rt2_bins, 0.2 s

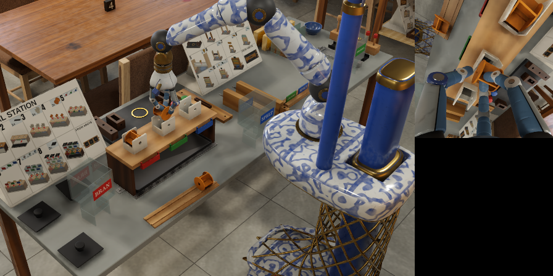R 491 318 255, 0 2 -100, 100 2 0, 15, tips 0 -31 147, 7 4 146, -6 4 145. Base. Camera -670 1358 1342, 53 -58 -62, -73 -68 1

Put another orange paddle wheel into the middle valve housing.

0 128 128 124 128 128 128 220 128 128 128 128 128 128 128 128 128 128 128 128
